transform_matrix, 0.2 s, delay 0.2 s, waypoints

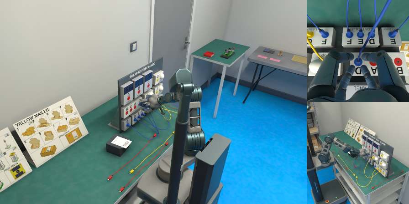R 519 -339 189, 83 3 -55, 37 72 59, 34, tips 0 -28 158, 28 0 158, 0 24 158, -24 0 158. Base. Camera -444 914 1214, 49 -69 -53, -80 -60 4
matrix: -0.416 0.368 0.832 0.519 0.696 0.718 0.031 -0.339 -0.586 0.591 -0.554 0.189; gripper: 0.034; thumb: 0.000 -0.028 0.158; index: 0.028 0.000 0.158; middle: 0.000 0.024 0.158; ring: -0.024 0.000 0.158
base: 0.000 0.000 0.000

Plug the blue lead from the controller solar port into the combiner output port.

matrix: -0.416 0.368 0.832 0.518 0.696 0.718 0.030 -0.338 -0.586 0.591 -0.554 0.188; gripper: 0.011; thumb: 0.000 -0.014 0.158; index: 0.019 0.000 0.159; middle: 0.000 0.016 0.158; ring: -0.015 0.000 0.158
